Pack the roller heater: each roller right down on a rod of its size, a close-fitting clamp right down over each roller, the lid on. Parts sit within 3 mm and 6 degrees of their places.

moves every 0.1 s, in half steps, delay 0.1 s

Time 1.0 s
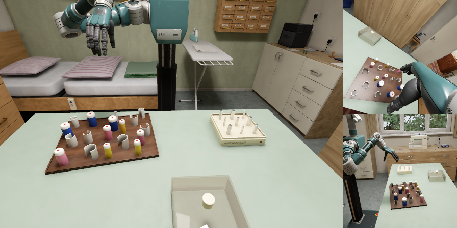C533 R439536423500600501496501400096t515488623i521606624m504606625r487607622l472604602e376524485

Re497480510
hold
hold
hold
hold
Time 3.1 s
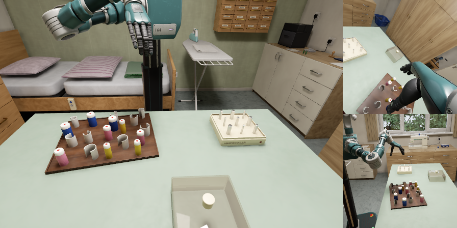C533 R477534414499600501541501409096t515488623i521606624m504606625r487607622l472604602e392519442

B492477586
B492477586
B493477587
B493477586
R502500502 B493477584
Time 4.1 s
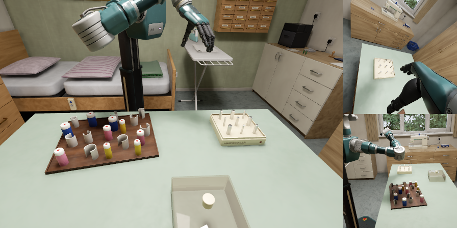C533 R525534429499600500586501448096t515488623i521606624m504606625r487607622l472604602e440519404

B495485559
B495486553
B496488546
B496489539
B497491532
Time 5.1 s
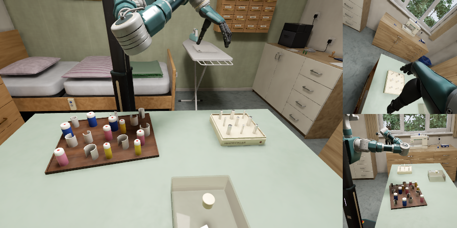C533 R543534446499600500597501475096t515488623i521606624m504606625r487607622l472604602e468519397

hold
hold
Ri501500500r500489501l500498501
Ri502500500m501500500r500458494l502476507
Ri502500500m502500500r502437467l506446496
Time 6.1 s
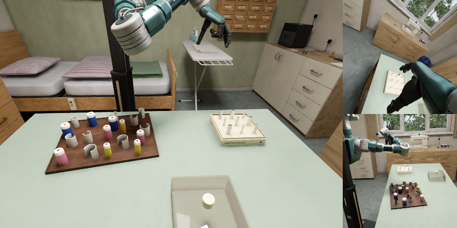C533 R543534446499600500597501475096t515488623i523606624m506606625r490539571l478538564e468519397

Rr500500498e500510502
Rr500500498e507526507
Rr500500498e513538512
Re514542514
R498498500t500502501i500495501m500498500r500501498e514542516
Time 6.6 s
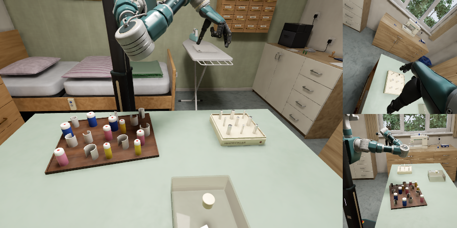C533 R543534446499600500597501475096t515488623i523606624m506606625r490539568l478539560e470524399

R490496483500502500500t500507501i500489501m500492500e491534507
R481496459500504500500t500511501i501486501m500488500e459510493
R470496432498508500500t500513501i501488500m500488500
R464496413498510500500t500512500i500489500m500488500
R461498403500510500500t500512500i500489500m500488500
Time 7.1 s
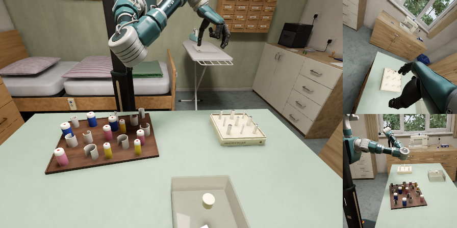C533 R539533435499600500596501471075t515501625i524589626m506593625r490540566l478539560e464529398

R462498401500510500500t500512500i500488500m500488500
R467498419500508500500t500512500i500489500m500488500
R477496443500506500500t500511500i500495500m500489500
R485496458t500503500i500497500m500495500e413342516
R487496460498504500500t500502500m500497500e435360524
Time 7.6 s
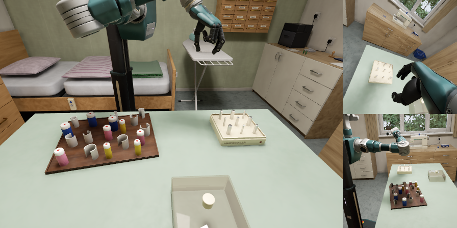C533 R530533413499600500594501465041t515518625i524574626m506575625r490540566l478539560e434508395

R479498441500508498500t500502499i500497499m500498499l501500499e442398531
R468500417500510498500t501513497i499492498m500493498r500500497l501500498
R454498402500510498500t500502500i500498500m500499500r500500499l501500500
R447498403500510500500t500509499i500497500m500496500r500500498l500500499
R443498406500510500500t499495501i500504501m500503501r500500501l500500501
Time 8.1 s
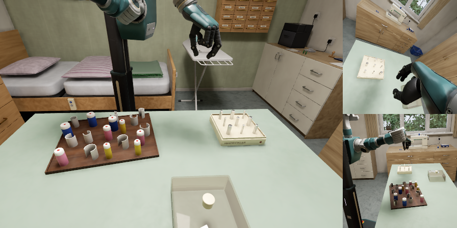C533 R522533393499600500591501458030t516525623i523569625m506570625r490540565l479539559e419481402

R440500412500510500500r500500501
R432500415498510500500
R427500421498510500500
R420498428500510500500
R413500433500510500500
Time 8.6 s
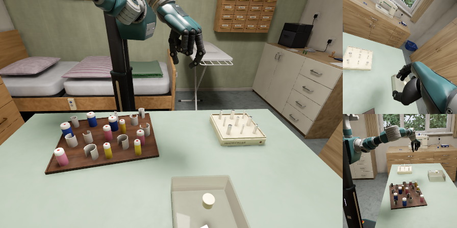C533 R505533370500600500587500450036t515521624i523572625m506572625r490540566l479539560e408475410

R406500442500510502500
R401498452500510502500
R398498461498510500500
R395498471498510500500
R394498481500510500500
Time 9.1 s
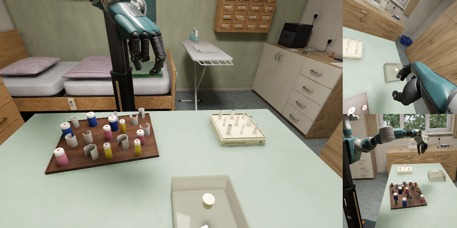C533 R479533356500600500582500442036t515521624i523572625m506572625r490540566l479539560e396475418

R392500491500510502500
R391502499500510502500
R391502503500510500500
R391508505500510500500
R392518507500510502500
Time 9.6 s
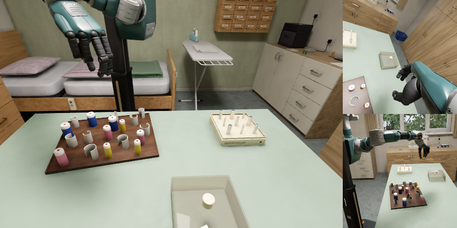C533 R450533353501600500576499435036t515521624i523572625m506572625r490540566l479539560e382478432

R397532506500510502500
R403544504500510500500
R425544505500508500500e481526524
R453536504500506502500
R473528503500504502500
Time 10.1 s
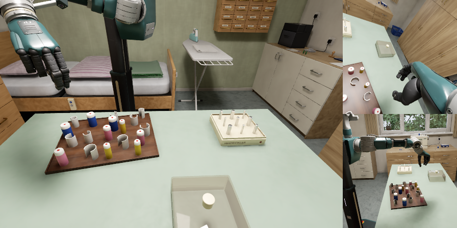C533 R425543355501600500570499429036t515521624i523572625m506572625r490540566l479539560e373485444

R480526502
R479526504500502500500e498504502
R479530506e521440492
R467550504500506500500e524438487
R455576503500512502500e508494487
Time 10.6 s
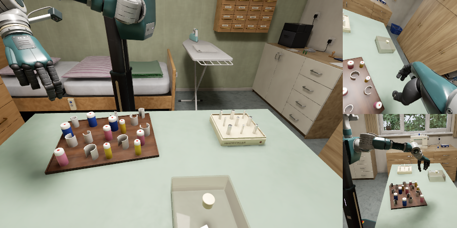C533 R418551355500600500569500427036t515521624i523572625m506572625r490540566l479539560e373482445

R456596501500512500500e491544489
R464604502500510500500e490558485
R475606503500510500500e494558479
R486604502498510502500
R492594503498510502500
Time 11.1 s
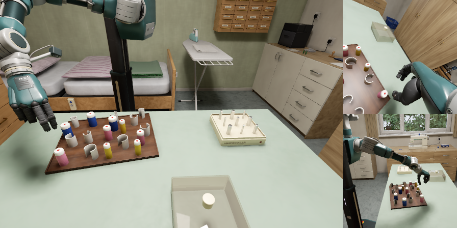C533 R408577355501600500561500421036t515521624i523572625m506572625r490540566l479539560e373488443

R498582502500508500500
R498566502500506500500
R502552502
R502530502500502502500
hold
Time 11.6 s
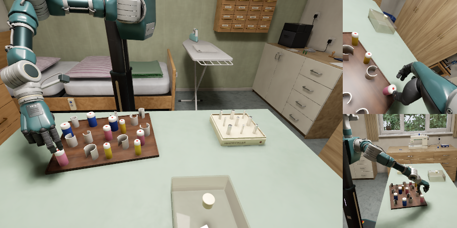C533 R407596355501600500557500418036t515521624i523572625m506572625r490540566l479539560e373500439

hold
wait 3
R504498502
R506498503
hold
hold
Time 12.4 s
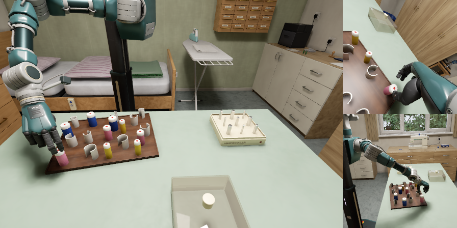C533 R407596355500600500557500418036t515521624i523572625m506572625r490540566l479539560e373500438

hold
R498502504498502502500
R493506505
R493516505500502502500
R496524503
R500530502
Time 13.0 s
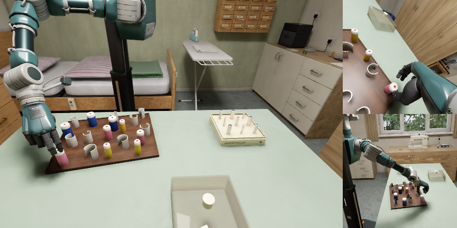C533 R405598356499600499556500417036t515521624i523572625m506572625r490540566l479539560e373501438

R502530500
R504524500
R504514502
R502506502
hold
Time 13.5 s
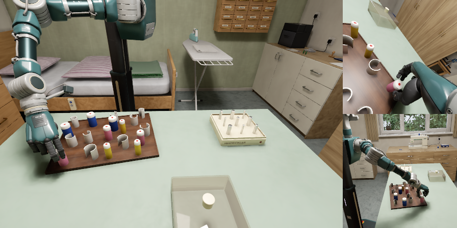C533 R405605356499600500556500417036t515521624i523572625m506572625r490540566l479539560e374506438

hold
Rt500502500i500497500m500498500
Rt500508500i500492500m500492500
Rt500502500i500499500m500499500
Rt501506499i500498499m500498499r500500499l500500499
Rt500502500i500496500m500497500r500500501l501500500
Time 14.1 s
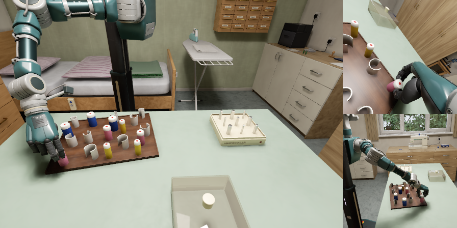C533 R405605356499600499556500417027t515526624i523567625m506568625r490540566l479539560e374506438

Ri500496500r500500501l501500500
Rt500497501i500501501m500496501l500500501
Rt500501500i500499500m500501500
Rt501506499i500497499m500499499r500500498l500500499
Ri500496499m500498499r500500497l501500497
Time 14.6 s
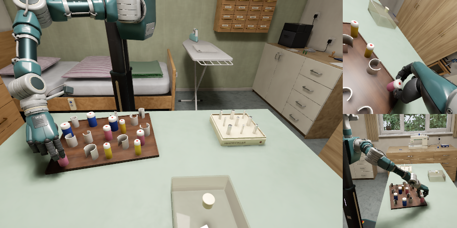C533 R405605356499600499556500417025t515526624i523567626m506565626r490540567l479539560e374506438

Rr500500497
Ri499496499r500500497l501500497
Rt500506499r500500497e497522508
Rt500507498i499495499m500498499r500500497l500500498e494534515
Rr500500497l500500498e494540517
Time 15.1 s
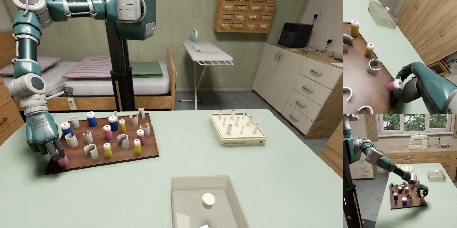C533 R405605356499600500556500417022t515528624i523565625m506564625r490540562l479539556e373507438

R502484502t501507498m500497499r500500497l500501498e494522513
R504460502t501507499l500501498e495488509
R516434504e495456505
R533416510r500501498l500501498
R557414513
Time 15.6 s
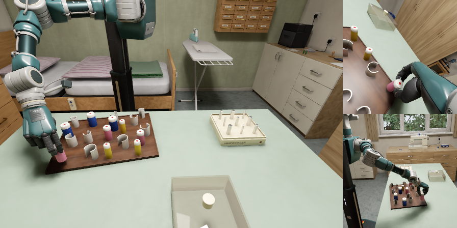C533 R406598356499600499556500417022t515528624i523565625m506564625r490540559l479540553e371506442

R578424518
R588448519t502509498i500494499m500496499r500501499l500501499
R584468518t502511497
R577480515500502500500r499502499e563422445
R571488517t501512497i499493498m500495498e554448454
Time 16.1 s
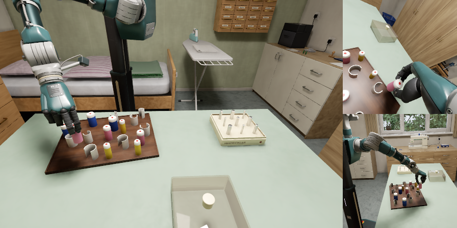C533 R424581360499600499556500417021t515528624i524565626m506564625r490541557l478542551e379480435

R564494518i498492498e519494478
R561494515500500498500e488532497
R555494515e484542498
R561496515e489544491
R582498518
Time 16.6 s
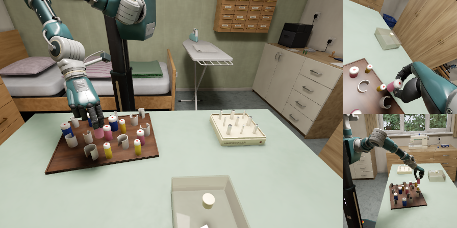C533 R440579363499600499555500417021t515528624i524565626m506564625r490542556l478542551e383479430

R604498521
R616498522498500500500
R616498524
R614498524e545546441
R614498524e562532435
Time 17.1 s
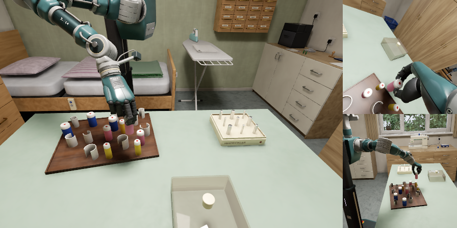C533 R466579368499600499555499417021t515528624i523565626m506564625r490542556l478542551e386492421

R614498524
R614500526
R614498524
R612498524
R612498524
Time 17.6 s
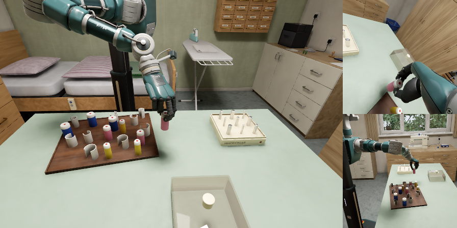C533 R496579374499600499556500417021t515528624i523565626m506564625r490542556l478542551e405500405

R612498526
R612498526
R612498526
R612498526
R610498525e606516487
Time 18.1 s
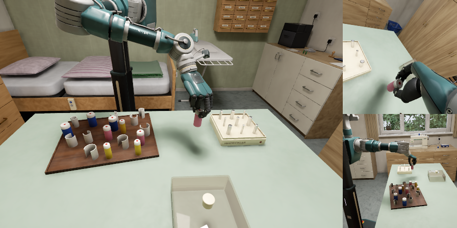C533 R526579380499600499556500417021t515528624i523565626m506564625r490542556l478542551e432507395

R610496525e609510495
R610496523
R610498525
R610498525
R608498525
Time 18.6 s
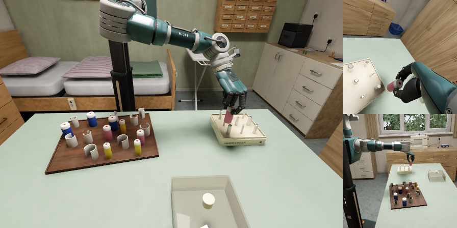C533 R555579386499600499556500417021t515528624i523565626m506564625r490542556l478542551e462511395

R604498525
R592498521e588508535
R578496520e573500533
R561496515
R543498511
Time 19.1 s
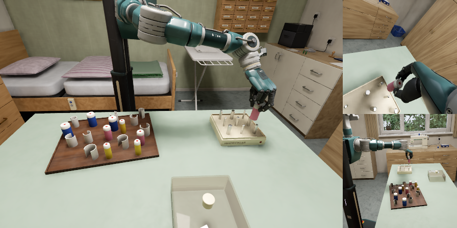C533 R582579391499600499556500417021t515528624i523565626m506564625r490542556l478542551e486513403

R521496507500500498500
hold
hold
hold
hold
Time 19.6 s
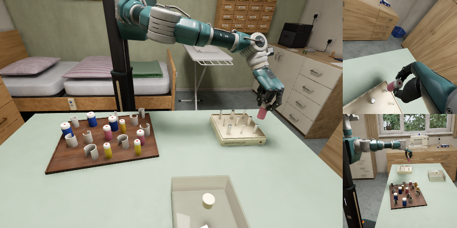C533 R588579392500600499556499417021t515528624i523565626m506564625r490542556l478542551e492513406

hold
R496498503
hold
R496498503
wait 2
R498500504
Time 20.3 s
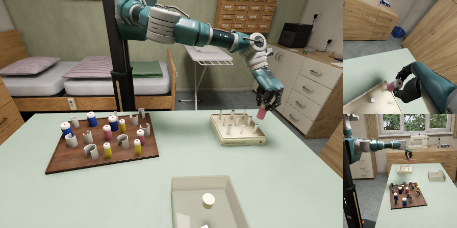C533 R587579392500600499556499417021t515528624i523565626m506564625r490542556l478542551e491514406

R498514504
R496530503
R496536503
R496530502
R498522502
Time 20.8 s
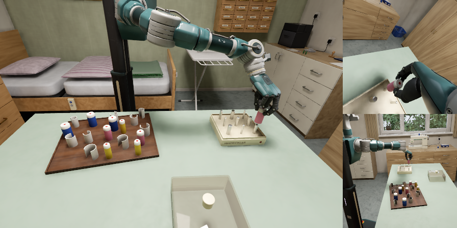C533 R587585393499600499556499417021t515528624i523565626m506564625r490542556l478542551e492516406

R498520502
R498526502t502511497
R498532502
R498538504
R496538503
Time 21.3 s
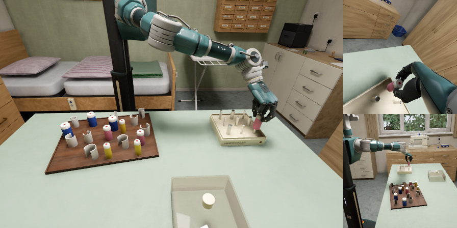C533 R587593392500600499556499417021t515528624i523565626m506564625r490542556l478542551e492519407

R498530502
R498522502
R498510502e505502505
R498502504e504496502
hold
